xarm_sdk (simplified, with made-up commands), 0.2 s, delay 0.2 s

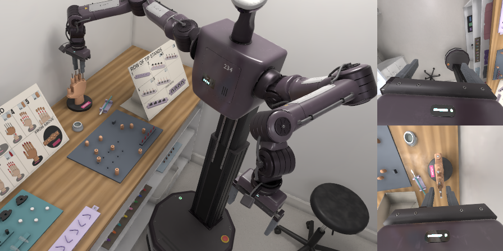R 259 -713 1054, 0 1 -100, 27 -96 -1, 30. L 473 410 1325, 0 0 -100, 0 -100 0, 110. Base. Camera 1032 569 2064, -60 -44 -66, -69 71 15
right.set_servo_cartesian([258.6, -713.5, 1054.5, -179.7, -0.2, 15.6])
right.set_gripper_position(229)
left.set_servo_cartesian([472.7, 410.1, 1324.8, -180.0, 0.1, 0.0])
left.set_gripper_position(850)
base.move(0.0, 0.0, 0.0)

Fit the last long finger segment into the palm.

right.set_servo_cartesian([262.7, -666.1, 1088.2, -179.6, -0.1, 15.6])
left.set_servo_cartesian([472.3, 410.5, 1324.9, -180.1, 0.0, 0.0])
